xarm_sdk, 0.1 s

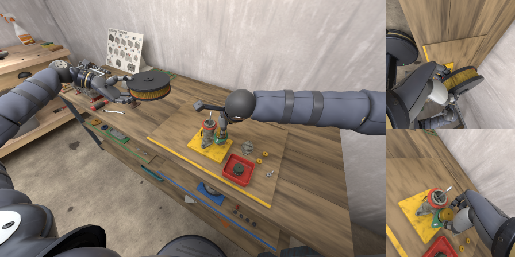R 526 1 139, 0 -1 -100, 99 11 0, 21, tips 15 21 124, 15 70 126, 6 45 62, -10 43 56, -22 42 51. L 565 366 256, 33 -93 17, -6 16 99, 42, tips 15 -20 124, 21 -76 126, 4 -76 125, -13 -75 122, -28 -72 109. Base. Camera 129 20 539, 67 17 -72, 24 -97 0
right.set_servo_cartesian([526.1, 1.3, 138.6, -179.8, 0.4, 96.4])
right.set_gripper_position(190)
right.move_thumb(15.4, 21.0, 124.3)
right.move_index(15.3, 70.0, 125.6)
right.move_middle(6.2, 44.9, 62.2)
right.move_ring(-9.8, 42.9, 56.1)
right.move_little(-21.9, 41.7, 50.8)
left.set_servo_cartesian([565.2, 365.8, 256.1, 80.4, -0.2, 19.8])
left.set_gripper_position(369)
left.move_thumb(15.0, -19.6, 124.1)
left.move_index(20.8, -76.4, 125.7)
left.move_middle(4.0, -76.2, 125.1)
left.move_ring(-12.9, -75.1, 121.5)
left.move_little(-28.0, -72.2, 109.3)
base.move(0.0, 0.0, 0.0)

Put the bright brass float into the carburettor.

right.set_servo_cartesian([525.2, 1.2, 126.2, -180.0, 0.4, 96.6])
right.set_gripper_position(54)
right.move_thumb(16.0, 30.0, 123.0)
right.move_index(16.4, 60.9, 123.9)
right.move_middle(6.2, 44.9, 62.1)
right.move_ring(-9.9, 43.2, 56.1)
right.move_little(-21.3, 41.8, 51.5)
left.set_servo_cartesian([564.6, 365.3, 257.7, 79.9, -0.2, 19.7])
left.set_gripper_position(240)
left.move_thumb(13.2, -40.5, 119.1)
left.move_index(20.6, -64.2, 124.3)
left.move_middle(4.9, -67.1, 122.5)
left.move_ring(-12.4, -72.2, 121.4)
left.move_little(-27.2, -71.2, 109.0)
